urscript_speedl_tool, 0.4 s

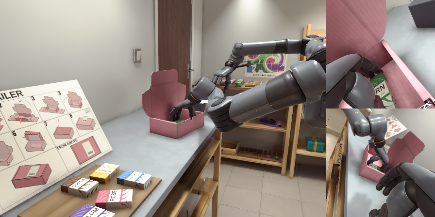R 309 226 1316, -12 99 -7, -84 -14 -53, 40, tips 16 19 124, 26 75 125, 6 75 124, -15 75 120. L 100 357 1165, -4 100 3, 78 5 -62, 82, tips 17 3 124, 28 -97 126, 6 -94 125, -17 -95 121. Base. Camera 1240, 0 24 97, 100 1 0

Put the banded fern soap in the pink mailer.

speedl(in_tool([0.000, 0.000, 0.000, 0.00, 0.00, 0.00]), a=5) # right
rq_move(149) # right
set_thumb([0.000, 0.000, 0.000]) # right
set_index([0.000, 0.000, 0.000]) # right
set_middle([0.000, 0.000, 0.000]) # right
set_ring([0.000, 0.000, 0.000]) # right
speedl(in_tool([0.000, 0.000, 0.000, 0.00, 0.00, 0.00]), a=5) # left
rq_move(38) # left
set_thumb([0.000, 0.030, -0.004]) # left
set_index([0.000, 0.000, 0.000]) # left
set_middle([0.000, -0.017, 0.001]) # left
set_ring([0.000, -0.012, -0.001]) # left
set_base([0.000, 0.000, 0.000])
